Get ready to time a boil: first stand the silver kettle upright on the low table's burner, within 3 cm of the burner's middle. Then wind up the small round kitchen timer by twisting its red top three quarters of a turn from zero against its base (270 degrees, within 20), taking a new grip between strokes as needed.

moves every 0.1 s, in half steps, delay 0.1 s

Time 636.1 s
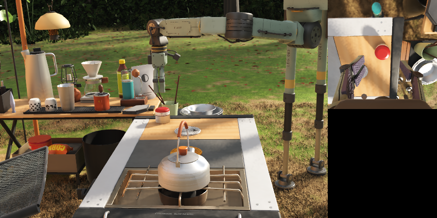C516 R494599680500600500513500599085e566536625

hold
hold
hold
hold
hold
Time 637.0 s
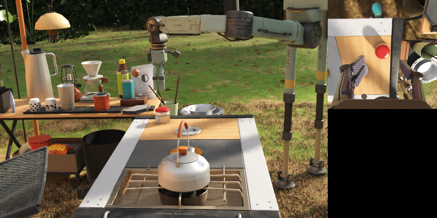C516 R494598679500600500514500599085e566536625

done
